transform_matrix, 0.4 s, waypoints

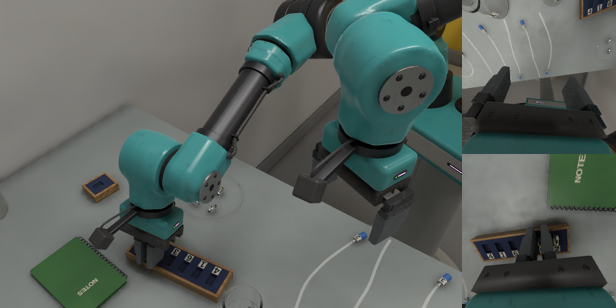R 867 -3 37, 23 13 -97, 51 -86 0, 11. L 658 221 260, 0 0 -100, 0 -100 0, 94. Camera 974 453 664, -39 -64 -66, -85 52 -1
right matrix: 0.832 0.508 0.225 0.867 0.490 -0.862 0.132 -0.003 0.261 0.000 -0.965 0.037; gripper: 0.011
left matrix: 1.000 0.000 0.001 0.658 0.000 -1.000 0.000 0.221 0.001 0.000 -1.000 0.260; gripper: 0.094

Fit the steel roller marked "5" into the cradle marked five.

right matrix: 0.832 0.508 0.223 0.867 0.491 -0.862 0.128 -0.002 0.258 0.003 -0.966 0.037; gripper: 0.026
